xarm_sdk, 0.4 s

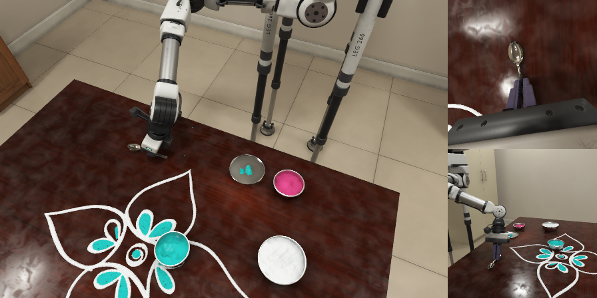R 692 -334 16, 4 -35 -94, -99 -12 0, 6. Camera 1123 112 812, -54 -24 -81, -41 91 0
arm.set_servo_cartesian([691.9, -334.0, 16.1, 179.9, -20.4, -83.0])
arm.set_gripper_position(47)

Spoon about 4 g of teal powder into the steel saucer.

arm.set_servo_cartesian([691.9, -334.0, 15.1, 179.5, -20.5, -82.8])
arm.set_gripper_position(248)
